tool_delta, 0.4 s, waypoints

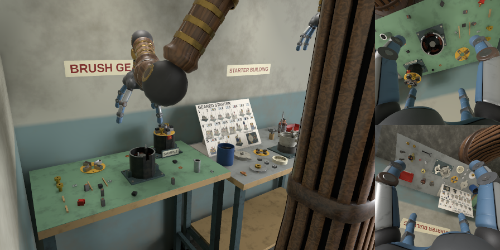R 701 19 1469, 0 100 0, -99 0 -16, 195, tips 0 -110 179, 109 0 179, 0 109 179, -109 0 179. L -197 286 1045, -10 99 12, -49 5 -87, 195, tips 0 110 179, 110 0 179, 0 -110 179, -110 0 179. Base. Camera 1373, 1 31 95, 100 -3 0

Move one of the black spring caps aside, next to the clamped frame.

R500500507t500500500i500500500m500500500r500500500 L565607521496517537500 B500500500
